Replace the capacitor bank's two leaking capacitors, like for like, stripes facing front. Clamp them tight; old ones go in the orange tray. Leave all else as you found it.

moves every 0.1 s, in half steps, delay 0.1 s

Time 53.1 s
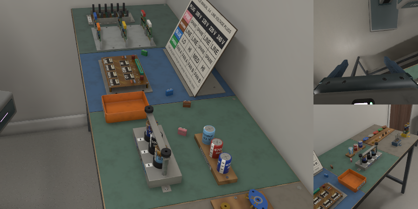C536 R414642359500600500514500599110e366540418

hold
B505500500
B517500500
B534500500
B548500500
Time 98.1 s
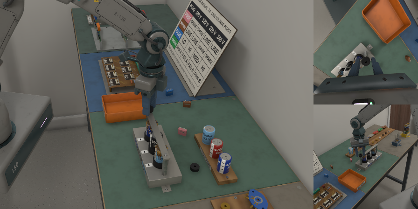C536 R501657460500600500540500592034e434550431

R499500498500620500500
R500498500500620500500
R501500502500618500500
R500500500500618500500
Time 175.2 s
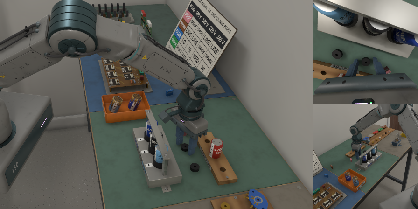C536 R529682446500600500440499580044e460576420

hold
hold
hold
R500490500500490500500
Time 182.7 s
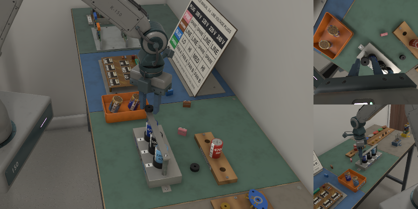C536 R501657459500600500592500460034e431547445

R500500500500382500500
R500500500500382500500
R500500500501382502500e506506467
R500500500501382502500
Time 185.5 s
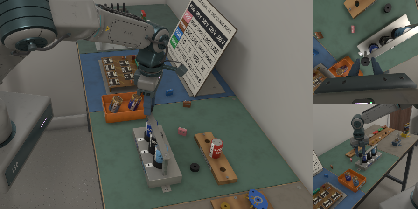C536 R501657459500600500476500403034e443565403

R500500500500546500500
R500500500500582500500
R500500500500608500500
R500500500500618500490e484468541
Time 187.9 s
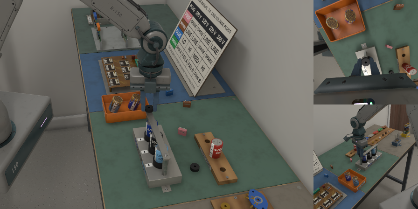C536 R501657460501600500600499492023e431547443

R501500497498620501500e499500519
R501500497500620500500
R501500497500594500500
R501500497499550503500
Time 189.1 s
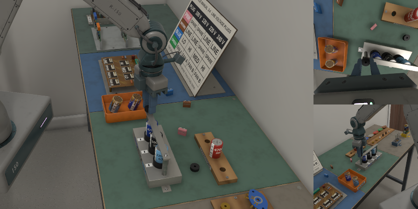C536 R501657460500600500551500414023e430547449

hold
R501500497500486500511
R501500497500468500500
R501500497500434500500
R498500501500404500500
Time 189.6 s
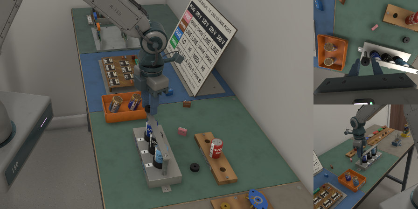C536 R501657459500600500559500419034e430547448

R498500501500386500500
R500500500501382502500
R500500500501380502500
R500500500502382499500
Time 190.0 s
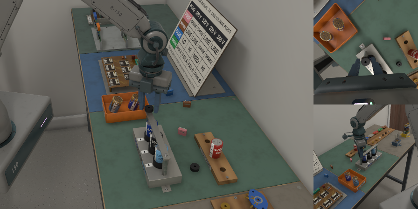C536 R501657460500600500595500469034e431547445

R500500500502382499500e504502468
R500500500500382500500
R500500500500382500500
R500500500500382500500
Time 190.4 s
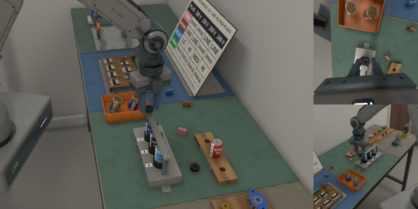C536 R501657460500600500581500558034e432548439

R499500498501382502500
R499500498501380502500
R500500500500380500500e509510463
R498500501502382499500
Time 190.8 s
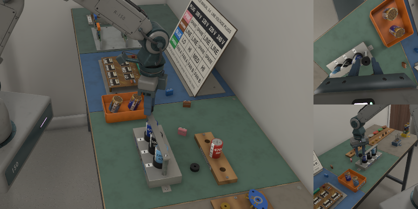C536 R501657459500600500512500599034e433549433

R500500500502382499500
R500500500500382500500
R500500500500382500500
R500500500500382500500
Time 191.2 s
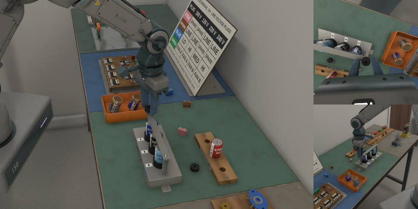C536 R501657460500600500434500576034e435551426

R502500499500382500500
R500500500500382500500e515524454
R500500500500382500500
R499502498502382499500
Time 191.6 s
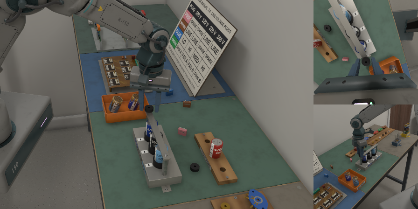C536 R501657460500600500400500503034e437554418

R500500500500382500500
R498500501500382500500
R500500500500382500500
R500500500501388502500e518538455
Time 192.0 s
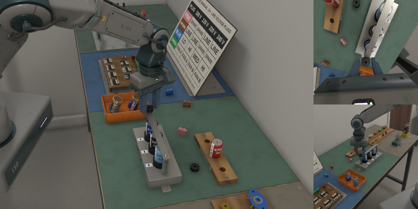C536 R501657460500600500423500436034e440560409

R500500500500428500500
R502500499500470500500
hold
hold
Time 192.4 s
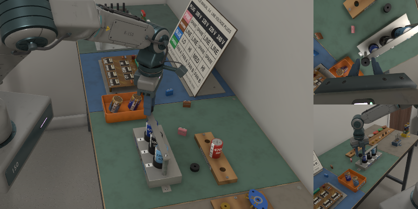C536 R501657459500600500475500403034e443565404

hold
R500500500500514500481
R498500501500530500500
R500500500500564500500
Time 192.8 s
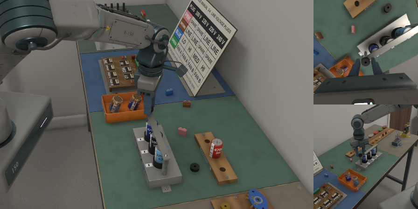C536 R501657460500600500474500404024e443565404

R500500500500596500500
R500500500500616500500e483468539
R500502500500618500500
R500502500500618500500
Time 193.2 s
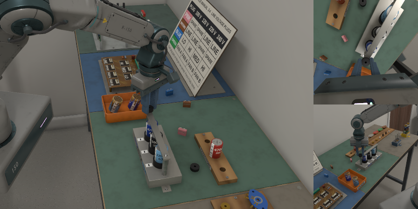C536 R501657460500600500425500434023e440560410

R500502500498618501500
R500502500498620501500
R501502502498620501500e491482540
R501502502498618501500
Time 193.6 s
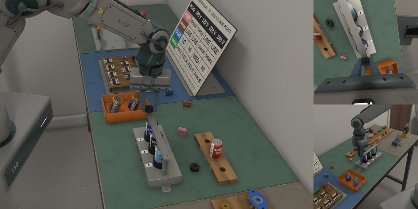C536 R501657459500600500400500501023e437554419

R501502502498618501500
R503502501498618501500
R503502501498618501500
R503502501500618500500
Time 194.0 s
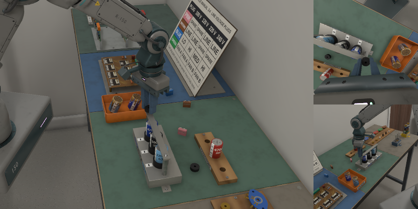C536 R501657460500600500441500581023e435551427

R503502501499618498500
R503502501497618499500e495494528
R502502499498618501500
R502502499498618501500
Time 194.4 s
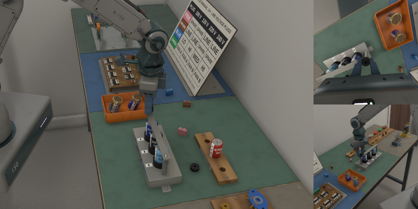C536 R500657460500600500520500598023e433549434

R502502499498618501500
R502502499498618501500
R502502499498618501500
R502502499498620501500
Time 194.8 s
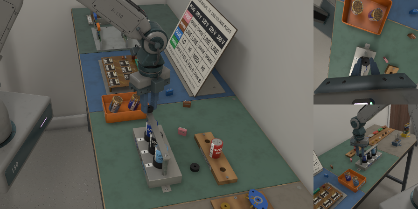C536 R501657460500600501586499552023e432548440

R502502499498620501500
R501502497498618501500
R501502497498618501500e499500519
R501502497499618503500
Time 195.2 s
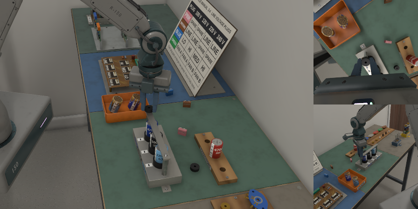C536 R501657460501600500598499481023e431547446

R501502497499612503500
R499502498498572501500
R499502498500530500500
hold
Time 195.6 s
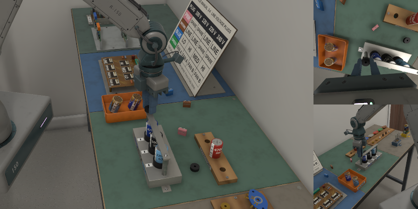C536 R501657460500600500554500416023e430547449

hold
R499502498500486500511
R499502498500470500500
R499502498500434500500
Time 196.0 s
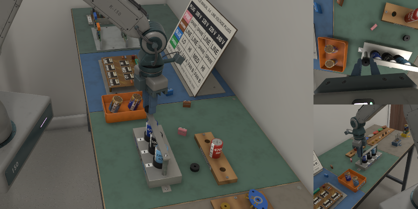C536 R501657460500600500552500414023e430547449

R501500502500402500500
R500498500500384500500
R500498500501382502500
R500500500501382502500
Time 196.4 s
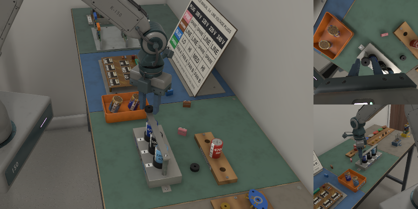C536 R501657460500600500592500460034e431547446

R500500500500382500500
R500500500502382499500e504504468
R498500501502382499500
R499500498500382500500
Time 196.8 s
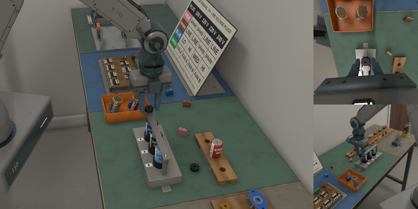C536 R501657460500600500591500540034e432548441

R500500500500380500500
R500500500500380500500
R502500499501382502500
R500500500501382502500e511510464
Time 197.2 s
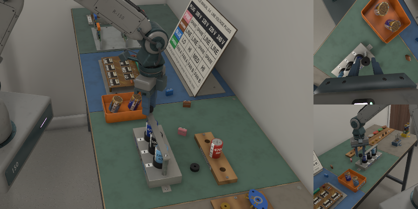C536 R501657460500600500531500595034e433549435

R500500500500382500500
R499500498502382499500
R498500501500382500500
R500500500500382500500e511516459
